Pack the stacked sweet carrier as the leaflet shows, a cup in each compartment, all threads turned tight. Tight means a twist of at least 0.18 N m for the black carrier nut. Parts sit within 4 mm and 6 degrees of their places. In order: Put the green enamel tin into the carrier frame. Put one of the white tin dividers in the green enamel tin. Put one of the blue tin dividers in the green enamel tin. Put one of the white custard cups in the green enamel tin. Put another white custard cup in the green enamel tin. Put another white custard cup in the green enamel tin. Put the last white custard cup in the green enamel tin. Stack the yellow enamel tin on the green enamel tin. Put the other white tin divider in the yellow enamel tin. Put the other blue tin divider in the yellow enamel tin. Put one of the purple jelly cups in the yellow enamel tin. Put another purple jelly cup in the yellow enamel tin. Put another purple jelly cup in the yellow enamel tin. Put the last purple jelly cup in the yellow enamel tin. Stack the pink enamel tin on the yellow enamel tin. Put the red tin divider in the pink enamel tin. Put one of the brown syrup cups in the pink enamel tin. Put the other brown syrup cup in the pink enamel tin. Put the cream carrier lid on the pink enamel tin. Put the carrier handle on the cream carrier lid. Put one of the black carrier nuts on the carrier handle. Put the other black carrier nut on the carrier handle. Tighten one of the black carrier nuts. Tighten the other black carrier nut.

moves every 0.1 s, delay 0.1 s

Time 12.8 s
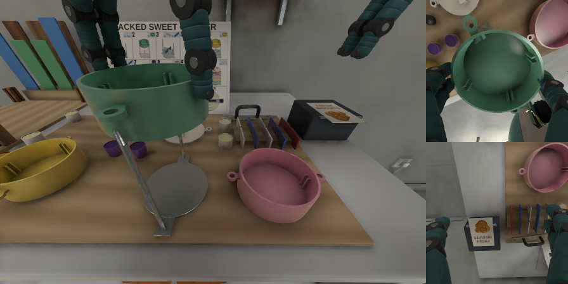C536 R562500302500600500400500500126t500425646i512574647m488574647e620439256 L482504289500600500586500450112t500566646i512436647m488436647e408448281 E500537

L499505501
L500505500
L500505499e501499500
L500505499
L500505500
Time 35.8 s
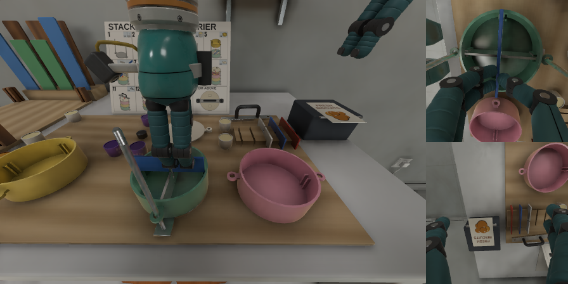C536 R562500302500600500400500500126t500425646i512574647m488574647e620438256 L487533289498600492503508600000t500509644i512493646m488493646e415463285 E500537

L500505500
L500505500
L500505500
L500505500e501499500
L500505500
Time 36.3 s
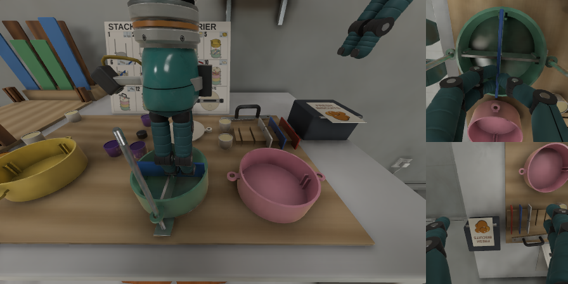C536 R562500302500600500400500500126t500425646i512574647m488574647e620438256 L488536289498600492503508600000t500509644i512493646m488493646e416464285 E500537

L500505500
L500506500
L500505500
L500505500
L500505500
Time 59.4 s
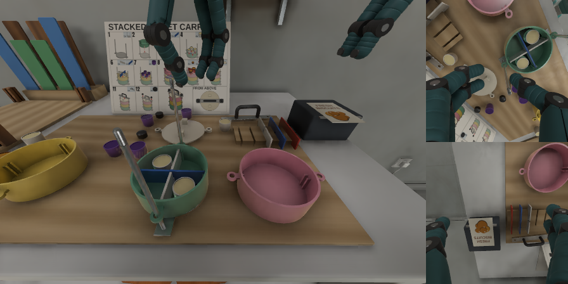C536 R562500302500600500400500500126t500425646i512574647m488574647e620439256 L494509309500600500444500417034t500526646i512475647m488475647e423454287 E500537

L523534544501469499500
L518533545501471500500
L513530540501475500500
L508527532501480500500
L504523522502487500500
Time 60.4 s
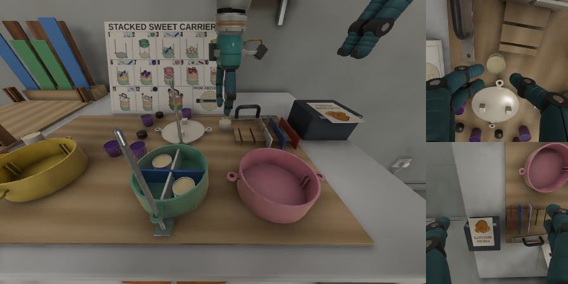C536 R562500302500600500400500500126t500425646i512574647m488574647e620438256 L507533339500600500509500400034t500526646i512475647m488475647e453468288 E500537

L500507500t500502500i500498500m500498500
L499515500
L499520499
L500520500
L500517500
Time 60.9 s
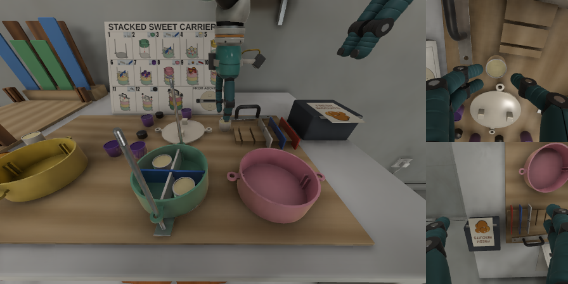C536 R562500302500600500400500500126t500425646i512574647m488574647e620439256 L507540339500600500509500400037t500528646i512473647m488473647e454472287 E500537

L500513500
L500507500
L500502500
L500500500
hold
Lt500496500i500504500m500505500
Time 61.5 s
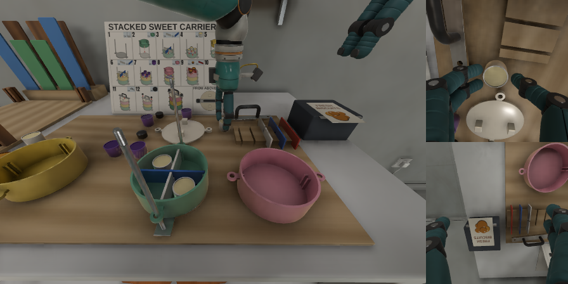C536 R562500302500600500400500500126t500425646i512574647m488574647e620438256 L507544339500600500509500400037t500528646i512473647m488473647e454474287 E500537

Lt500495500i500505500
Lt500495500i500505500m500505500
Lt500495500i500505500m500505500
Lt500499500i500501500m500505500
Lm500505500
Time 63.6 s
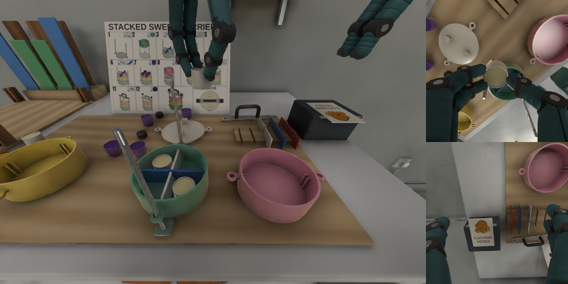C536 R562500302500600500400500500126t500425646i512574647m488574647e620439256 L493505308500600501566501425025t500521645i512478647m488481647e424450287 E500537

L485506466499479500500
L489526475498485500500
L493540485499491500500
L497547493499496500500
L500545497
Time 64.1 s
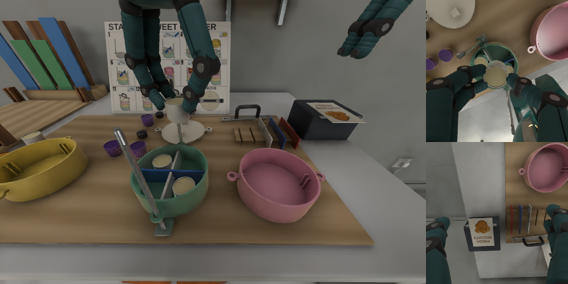C536 R562500302500600500400500500126t500425646i512574647m488574647e620439256 L487516295500600500585500447025t500521645i512478647m488481647e413452284 E500537

L500536499500500500500
L500524500
L500512500
hold
hold
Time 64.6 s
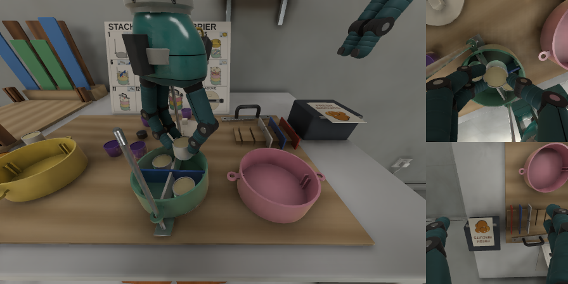C536 R562500302500600500400500500126t500425646i512574647m488574647e620438256 L487530294500600500585500447025t500521645i512478647m488481647e414462285 E500537

hold
L503505502
L505510504501499500500
L504512503
L502511501
L501510501
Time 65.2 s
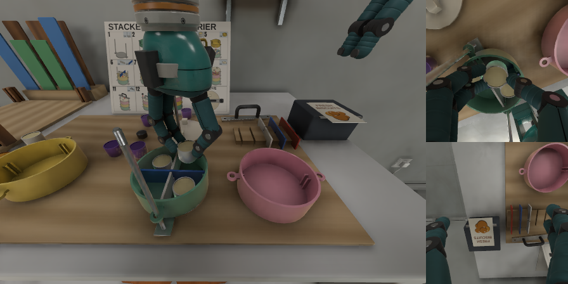C536 R562500302500600500400500500126t500425646i512574647m488574647e620438256 L488533295500600500585501448025t500521645i512478647m488481647e415464285 E500537

L500508500
L500504500
L500501500
L500500500
hold
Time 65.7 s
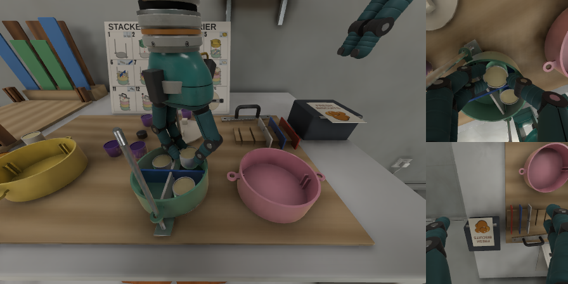C536 R562500302500600500400500500126t500425646i512574647m488574647e620438256 L488536296500600501585501448025t500521645i512478647m488481647e416466285 E500537

Lt500488496i500511497m500509497
Lt500496499i500504499m500503499
Lt500501500i500499500m500499500
Lt500502500i500498500m500498500
Lt500503500i500497500m500497500
Li500497500m500497500
Lt500502500
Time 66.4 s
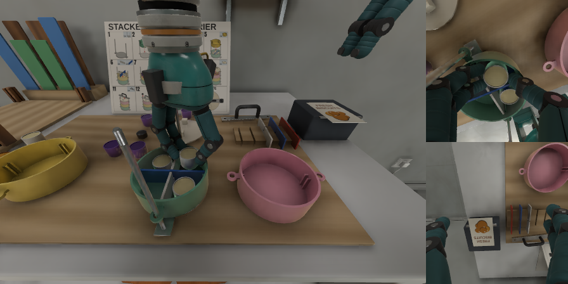C536 R562500302500600500400500500126t500425646i512574647m488574647e620438256 L488537296500600501585501448029t500524646i512475647m488478647e416466285 E500537

Lt500502500i500499500
L500499500t500502500
L500492500t500503500
L501482500
L501469500t500501500i500501500m500498500e499479500
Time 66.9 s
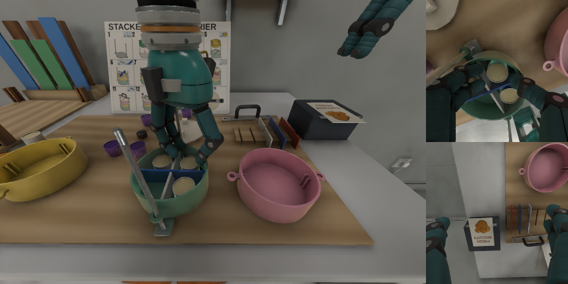C536 R562500302500600500400500500126t500425646i512574647m488574647e620439256 L488535296500600501585501448034t500526646i512474647m488476647e416465285 E500537

L500458501t500499500e498472499
L499451501t500499500
L498450501500499500500
L492460502500495500500
L483473505499491500500
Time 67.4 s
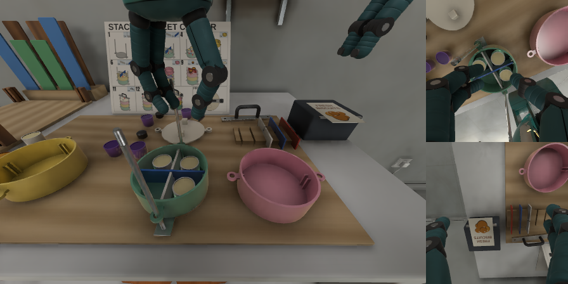C536 R562500302500600500400500500126t500425646i512574647m488574647e620439256 L488513296500600501586501448035t500526645i512474647m488475647e414452284 E500537

L469489508499484500500
L458500512500478500500
L450510513500473500500
L445514514500471500500
L443515515500470501500
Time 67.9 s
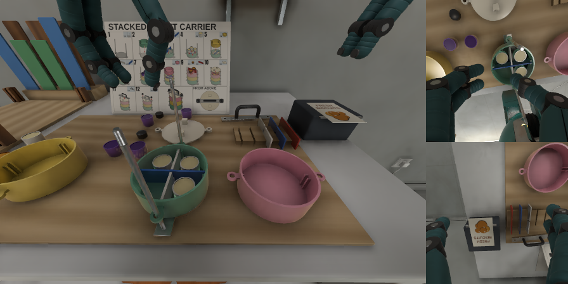C536 R562500302500600500400500500126t500425646i512574647m488574647e620439256 L470507301500600501598500480035t500526645i512474647m488474647e399449277 E500537

L443515515500470501500e466501473
L443516515500470500500e470500473
L443516515500469500500
L443516514500470500500
L443515515500470500500
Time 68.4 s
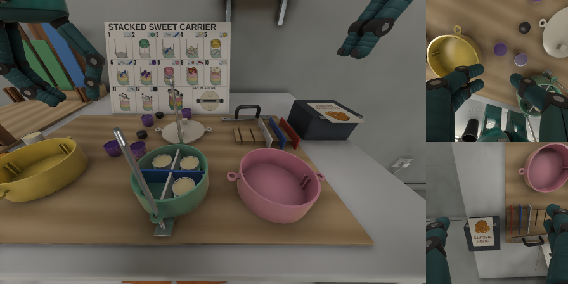C536 R562500302500600500400500500126t500425646i512574647m488574647e620439256 L439516309500600500593500537035t500526645i512474647m488474647e381451262 E500537

L443515515500470501500
L444515515500470501500
L444515515500470500500
L445515514501471500500
L451516512501474501500e496503495
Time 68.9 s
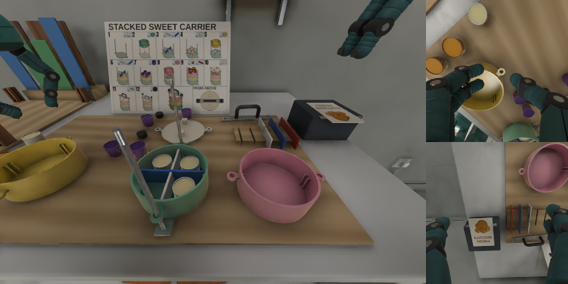C536 R562500302500600500400500500126t500425646i512574647m488574647e620439256 L408524317501600499558500582035t500526645i512474647m488474647e373453252 E500537

L460516510500479501500
L474515507500486501500
L484513504500491501500
L493508502
L498503500
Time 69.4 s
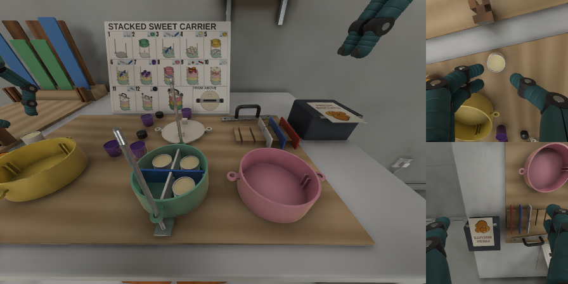C536 R562500302500600500400500500126t500425646i512574647m488574647e620438256 L389532322500600500526500597035t500526645i512474647m488474647e372456251 E500537

hold
hold
L502507500501500499500t500502500i500499500m500499500
L504514499
L504519499
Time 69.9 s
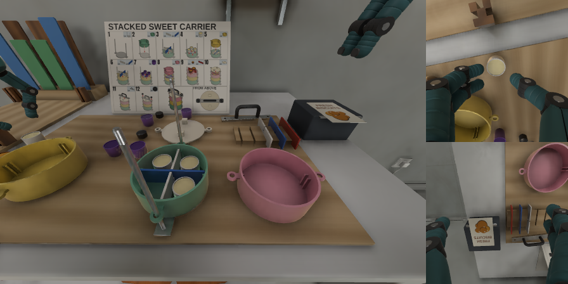C536 R562500302500600500400500500126t500425646i512574647m488574647e620438256 L388534322500600500525500597035t500527645i512474647m488474647e372457251 E500537

L502519500m500499500
L500517500
L500513500
L500508500
hold
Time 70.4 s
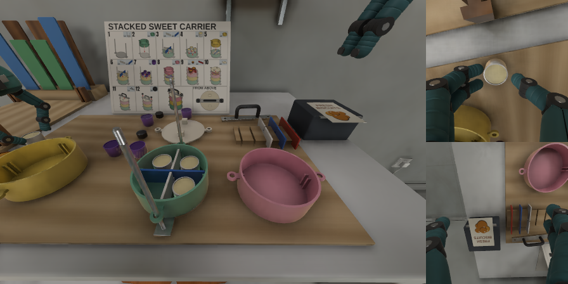C536 R562500302500600500400500500126t500425646i512574647m488574647e620438256 L389543321501600500525499597037t500528646i512474647m488473647e372461253 E500537

L500500500
hold
Lt500496500i500505500m500505500
Lt500495500i500506500m500506500
Lt500495500i500506500
Lt500495500i500506500m500506500
Lt500500499i500501499m500506500
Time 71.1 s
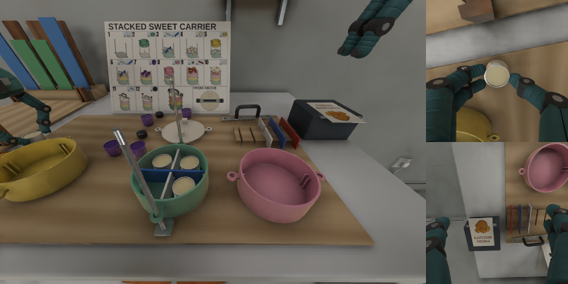C536 R562500302500600500400500500126t500425646i512574647m488574647e620438256 L389544321501600500525499597030t500525646i512477647m488478647e372461253 E500537

Li500501499m500506500
Lm500506500
Lt500492498i500507498m500503498
Lt500486497i500511497m500506497
Lt500487497i500509498m500505497
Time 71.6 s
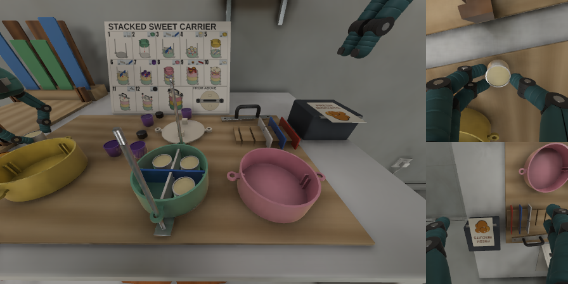C536 R562500302500600500400500500126t500425646i512574647m488574647e620438256 L389544321501600500525499597027t500525645i512479647m488483647e372461253 E500537

L500498500t500487496i500511497m500507497
L503491499500498500500
L508481497500496500500m500508497
L519473492500492500500i500512496
L530469487500488500500
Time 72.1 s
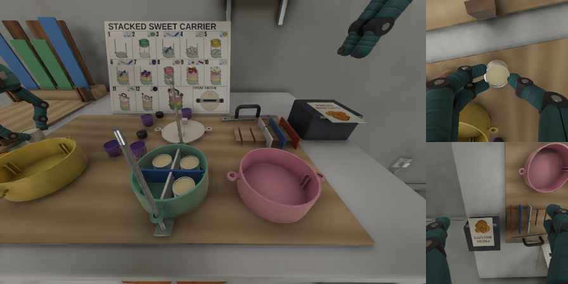C536 R562500302500600500400500500126t500425646i512574647m488574647e620438256 L391540321501600501523499597025t500523645i512479647m488483646e372459252 E500537

L541470484500483500500i500513496m500509497
L548473481500480499500t500486496i500514496m500510497
L551478479499479499500t500484494i500515495m500511496e505487504
L552481478499478500500
L554483478499477500500
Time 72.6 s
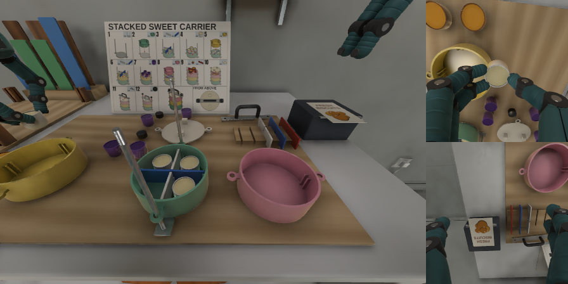C536 R562500302500600500400500500126t500425646i512574647m488574647e620438256 L413525312501600501491499600024t500523645i512479647m488483646e372452251 E500537

L554485478499477499500
L553483479500477499500
L553483478500477500500
L554484478499477500500e524492526
L554484478499477499500e528490527
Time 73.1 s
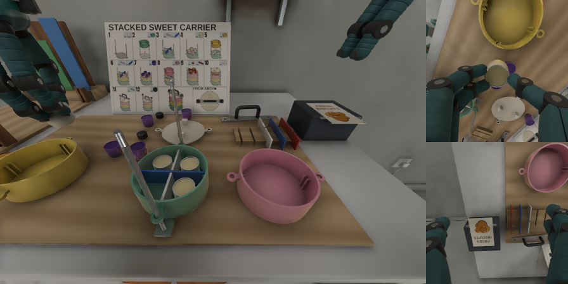C536 R562500302500600500400500500126t500425646i512574647m488574647e620439256 L442516299500600501451499587024t500523645i512479647m488483646e380449260 E500537

L552484479499477499500
L549486480500478500500
L543492482500482500500
L534500485499485499500
L523514491499490499500
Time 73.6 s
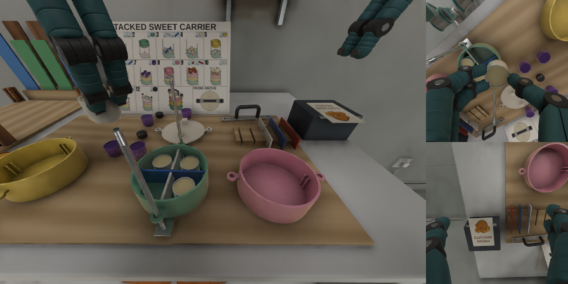C536 R562500302500600500400500500126t500425646i512574647m488574647e620439256 L471509287499600501420499559024t500523645i512479647m488483646e400445276 E500537

L513528495500494499500
L506537497
L501539499e504519505
L499532500500500500500
L500521500
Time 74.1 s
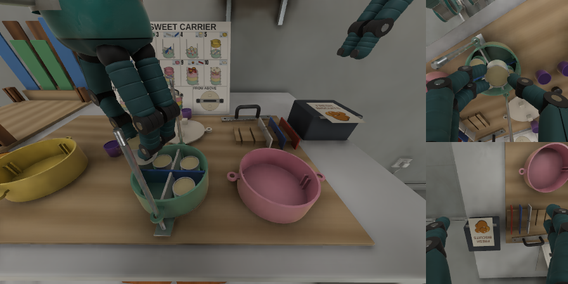C536 R562500302500600500400500500126t500425646i512574647m488574647e620439256 L476526285500600500415500553024t500523645i512479647m488483646e404454280 E500537

L500510500
L500504500
hold
hold
L498505497
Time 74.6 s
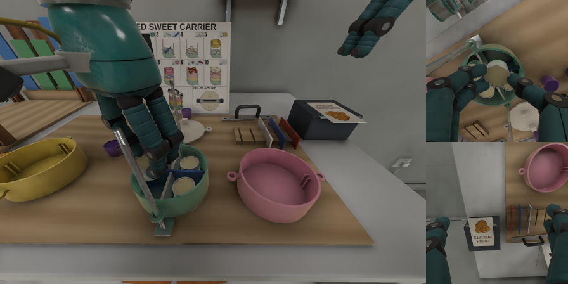C536 R562500302500600500400500500126t500425646i512574647m488574647e620438256 L477529285500600500415500553024t500523645i512479647m488483646e404455280 E500537

L497510495
L497512496
L499512498
L500510500t500484495i500516495m500510497
L500508500
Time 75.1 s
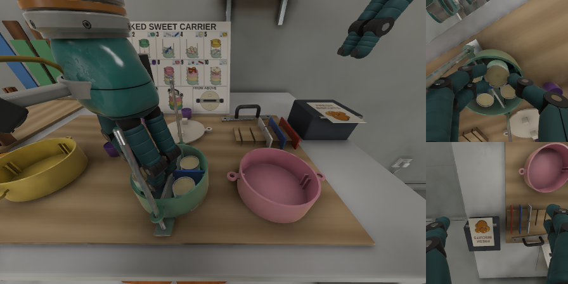C536 R562500302500600500400500500126t500425646i512574647m488574647e620438256 L476534284500600500415500553024t500523645i512479647m488483646e403459280 E500537

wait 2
L500500500
hold
Lt500488496i500512496m500508497
Lt500496499i500504499m500503499
Lt500501500i500499500m500499500
Lt500502500i500498500m500498500
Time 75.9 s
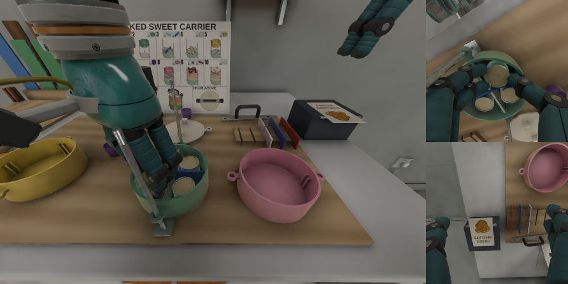C536 R562500302500600500400500500126t500425646i512574647m488574647e620438256 L475536284500600500415500553025t500523645i512479647m488483646e403460280 E500537

Lt500503500i500497500m500496500
Lt500503500i500497500
hold
Lt500499500m500495500
L500499500t500499500
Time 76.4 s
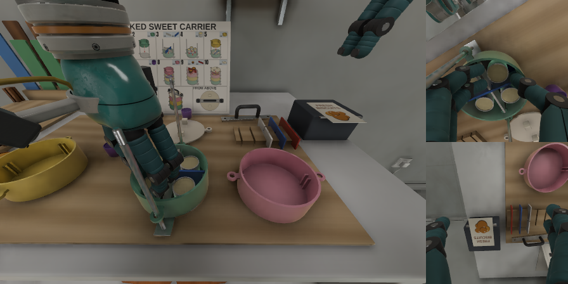C536 R562500302500600500400500500126t500425646i512574647m488574647e620438256 L476536284500600500415500553032t500527646i512475647m488479647e403460280 E500537

L500492500
L500482500
L500471500
L500465501
L500469501
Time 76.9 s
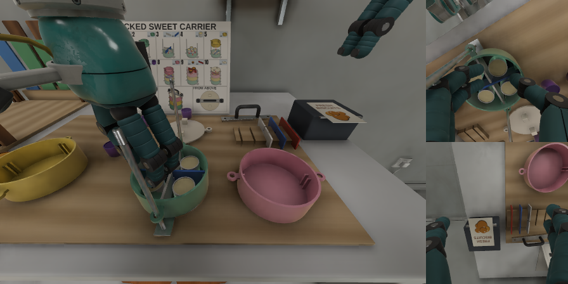C536 R562500302500600500400500500126t500425646i512574647m488574647e620438256 L476529284500600500415500553034t500526646i512475647m488475647e403456280 E500537

L500478500
L500489500
L500497500
hold
hold
L500489500t500508500i500492499m500492500
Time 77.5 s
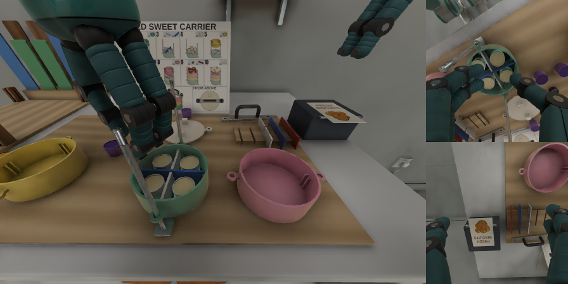C536 R562500302500600500400500500126t500425646i512574647m488574647e620438256 L475519284500600500415500553034t500526646i512475647m488475647e402450279 E500537

L500477500t500517500i500484499m500484500e500484496
L499467501500501500500t500524500i500477500m500476500e498478494
L496463502500504500500t500527500i500473500m500473500
L490470503500510500500t500525500i500472500m500471500
L483480505500516500500t500525500i500474500m500474500
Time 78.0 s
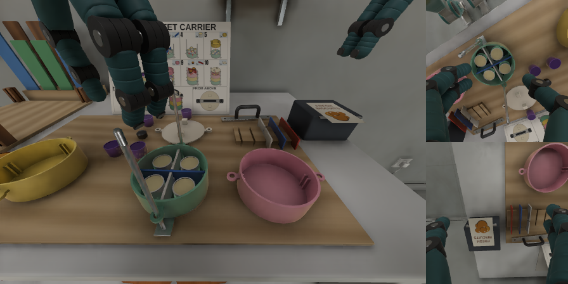C536 R562500302500600500400500500126t500425646i512574647m488574647e620439256 L475506284500600500417500555077t500548646i512454647m488453647e401442276 E500537

L475492506499524500500
L469502508500530500500t500509500i500490499m500490499
L465510509500533501500t500506499
L465515509500535501500t500503499
L465518509500535500500
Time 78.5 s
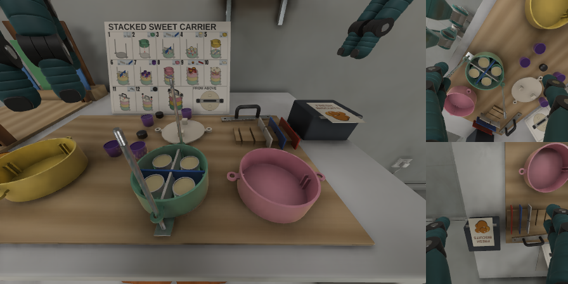C536 R562500302500600500400500500126t500425646i512574647m488574647e620439256 L461503288500600500450500587126t500573646i512427647m488426647e389443268 E500537

L465519509500535500500
L465518509500535500500
L465518509501535500500e481504478
L465519508501535500500
L464519508500535501500
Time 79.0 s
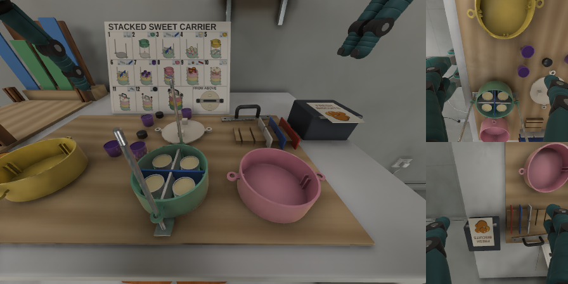C536 R562500302500600500400500500126t500425646i512574647m488574647e620439256 L442513293501600500514500599126t500575645i512426647m488426647e376449257 E500537

L465518509500535501500
L466518509500534500500
L470518507500531500500
L475518506501526500500
L482518504501518500500
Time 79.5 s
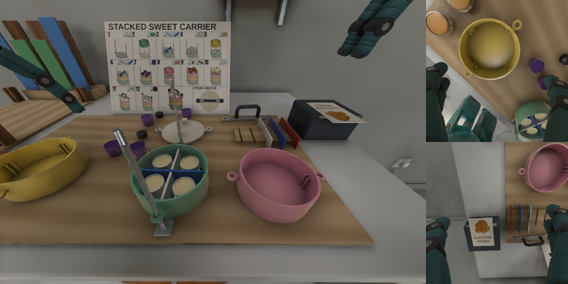C536 R562500302500600500400500500126t500425646i512574647m488574647e620438256 L422524297500600500573500568126t500575645i512426647m488426647e369452246 E500537

L488516503500511500500
L494509502500506501500
L499503500
hold
hold
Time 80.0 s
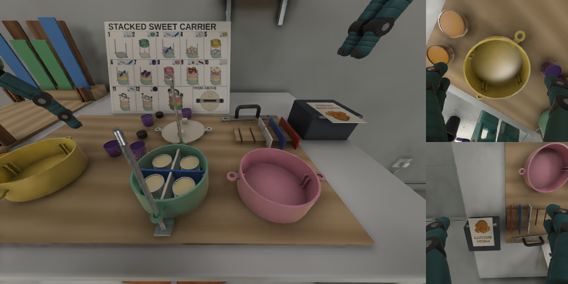C536 R562500302500600500400500500126t500425646i512574647m488574647e620438256 L417529298500600500583500556126t500575645i512426647m488426647e368454245 E500537

L502507498
L504514495500500499500
L504519494
L503520496
L502518498
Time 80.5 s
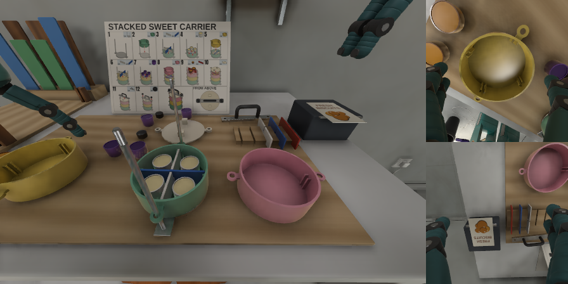C536 R562500302500600500400500500126t500425646i512574647m488574647e620438256 L419536297500600500582500557126t500575645i512426647m488426647e368457246 E500537

L501514500e502503504
L500507500
L500502500
hold
hold
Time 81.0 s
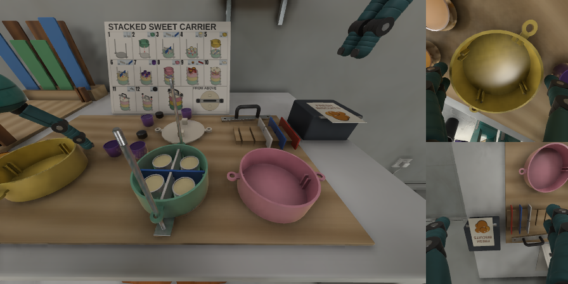C536 R562500302500600500400500500126t500425646i512574647m488574647e620438256 L419541296500600500582500557126t500575645i512426647m488426647e369458247 E500537

Lt500495500i500504500m500504500
Lt500494500i500505500m500505500
Li500505500
Lt500496500i500505500m500504500
Lt500497500i500505500m500504500
Lt500497500i500505500m500504500
Lt500499500i500499500m500504500
Lt500502500m500504500
Lt500497501i500503501m500501500
Lt500489503i500510502m500507502
Lt500480503i500516502m500512502
Lt500480503i500516502m500515503
L500498500t500480502i500516502
L503490500i500517502m500515502
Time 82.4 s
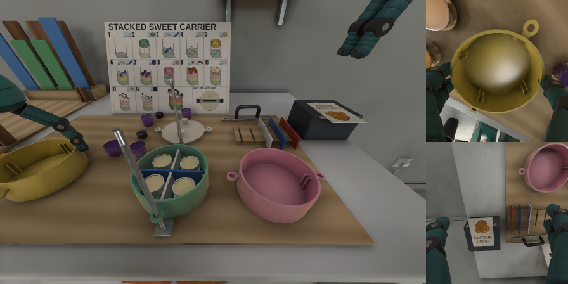C536 R562500302500600500400500500126t500425646i512574647m488574647e620438256 L419541296500600500582500557112t500566646i512436647m488436647e369458247 E500537

L508481500
L519472499500501500500
L530465497500502500500
L541463496500503500500
L547465496500503500500
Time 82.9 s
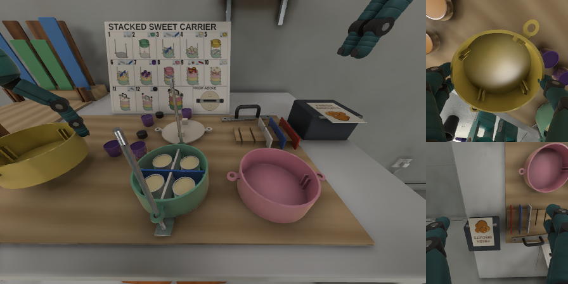C536 R562500302500600500400500500126t500425646i512574647m488574647e620438256 L427529296500600500583499555112t500566646i512436647m488437647e371454249 E500537

L549466496500504500500
L549465495499504500500e527488531
L549465495499503500500e531486531
L548466495500503500500e534486529
L548467495500503499500e536485527
